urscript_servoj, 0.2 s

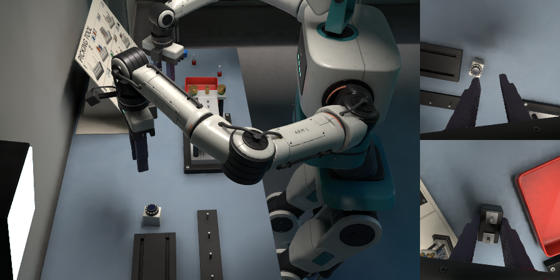R joints 96 37 -103 80 97 -82 -21, 544 -233 29, 0 0 -100, -89 46 0, 34. L joints 105 44 -88 81 99 -103 -115, 519 280 180, 0 0 -100, 46 -89 0, 34. Torso joints 330. Base. Camera 301 1118 981, 5 -76 -65, -100 -8 2
servoj([1.6809, 0.6514, -1.7999, 1.3912, 1.6849, -1.4293, -0.3751]) # right
rq_move(188) # right
servoj([1.8294, 0.7743, -1.5403, 1.4175, 1.7228, -1.8056, -2.0035]) # left
rq_move(188) # left
set_torso([0.330])
set_base([0.000, 0.000, 0.0000])

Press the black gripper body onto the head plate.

servoj([1.7282, 0.6589, -1.7633, 1.3982, 1.7144, -1.4950, -0.4185]) # right
rq_move(208) # right
servoj([1.8296, 0.7758, -1.5400, 1.4193, 1.7230, -1.8056, -2.0032]) # left
set_base([0.000, 0.000, 0.0001])
